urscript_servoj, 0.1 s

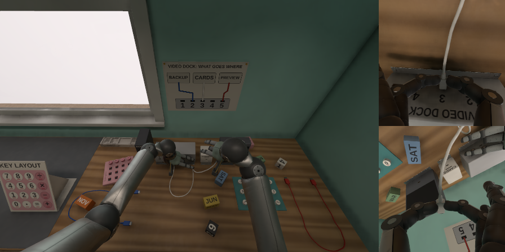R joints 5 0 -10 123 -35 -97 -20, 538 -137 986, 54 0 -84, 37 90 23, 7, tips 0 -15 128, 23 77 145, 0 10 131, -23 78 145. L joints 26 6 -23 71 -49 -72 -23, 609 83 791, 26 -7 -96, 7 100 -5, 8, tips 0 16 129, 23 -103 129, 0 -10 130, -23 -103 129. Torso joints 823. Base. Head 0 44. Camera 135 0 1554, 72 0 -70, 0 -100 0
servoj([0.0930, 0.0073, -0.1686, 2.1470, -0.6170, -1.7011, -0.3475]) # right
rq_move(240) # right
set_thumb([0.000, -0.015, 0.128]) # right
set_index([0.023, 0.077, 0.145]) # right
set_middle([0.000, 0.010, 0.131]) # right
set_ring([-0.023, 0.078, 0.145]) # right
servoj([0.4620, 0.1027, -0.4059, 1.2401, -0.8568, -1.2539, -0.4089]) # left
rq_move(240) # left
set_thumb([0.000, 0.016, 0.129]) # left
set_index([0.023, -0.103, 0.129]) # left
set_middle([0.000, -0.010, 0.130]) # left
set_ring([-0.023, -0.103, 0.129]) # left
set_torso([0.823])
set_base([0.000, 0.000, 0.0000])
set_head([0.0009, 0.7683])

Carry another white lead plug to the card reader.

servoj([0.0947, 0.0069, -0.1678, 2.1438, -0.6168, -1.7002, -0.3484]) # right
rq_move(255) # right
set_thumb([0.000, -0.008, 0.124]) # right
set_middle([0.000, -0.002, 0.125]) # right
set_ring([-0.023, 0.077, 0.145]) # right
servoj([0.4784, 0.0981, -0.4096, 1.2180, -0.8485, -1.2455, -0.4158]) # left
rq_move(255) # left
set_thumb([0.000, 0.009, 0.125]) # left
set_index([0.023, -0.106, 0.126]) # left
set_middle([0.000, 0.002, 0.123]) # left
set_ring([-0.023, -0.105, 0.127]) # left
set_base([0.000, 0.000, 0.0001])
set_head([0.0024, 0.7677])
